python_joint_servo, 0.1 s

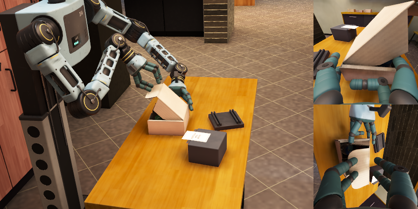R joints 26 4 -68 119 -13 -109 63, 394 40 185, 65 0 -76, 76 0 65, 35, tips 18 -26 131, 19 26 131, -19 26 131, -19 -26 131. L joints 43 43 -80 70 -23 50 153, 469 84 63, 8 -95 -31, -100 -8 0, 112, tips 23 62 132, 19 -66 131, -19 -66 131, -19 -20 92. Torso joints 790. Base. Camera 748 -1365 791, -22 87 -44, 98 20 -8
right.servo_j([0.449, 0.072, -1.189, 2.073, -0.223, -1.900, 1.103])
right.gripper.move(0.035)
right.move_thumb(0.018, -0.026, 0.131)
right.move_index(0.019, 0.026, 0.131)
right.move_middle(-0.019, 0.026, 0.131)
right.move_ring(-0.019, -0.026, 0.131)
left.servo_j([0.755, 0.754, -1.397, 1.230, -0.410, 0.874, 2.669])
left.gripper.move(0.112)
left.move_thumb(0.023, 0.062, 0.132)
left.move_index(0.019, -0.066, 0.131)
left.move_middle(-0.019, -0.066, 0.131)
left.move_ring(-0.019, -0.020, 0.092)
torso.move(0.790)
base.move(0.000, 0.000, 0.000)

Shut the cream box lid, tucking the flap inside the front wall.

right.servo_j([0.425, 0.097, -1.198, 2.025, -0.231, -1.821, 1.126])
right.gripper.move(0.036)
right.move_ring(-0.019, -0.027, 0.131)
left.servo_j([0.755, 0.753, -1.397, 1.227, -0.409, 0.876, 2.669])
left.move_thumb(0.022, 0.063, 0.132)
left.move_middle(-0.019, -0.067, 0.131)
